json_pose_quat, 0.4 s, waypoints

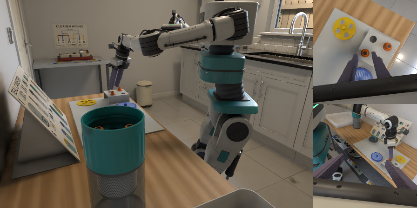R 314 -262 336, 19 85 -48, 97 -24 -4, 128. L 590 -42 109, 32 -12 -94, -37 -93 0, 42. Camera 261 1101 429, 8 -94 -34, -100 -9 1
{"right": {"position": [0.314, -0.262, 0.336], "rotation": [0.327, -0.685, -0.521, -0.389], "gripper": 0.128}, "left": {"position": [0.590, -0.042, 0.109], "rotation": [0.030, 0.967, -0.186, 0.169], "gripper": 0.042}}

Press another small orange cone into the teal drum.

{"right": {"rotation": [0.327, -0.686, -0.521, -0.389]}, "left": {"position": [0.601, -0.045, 0.076]}}
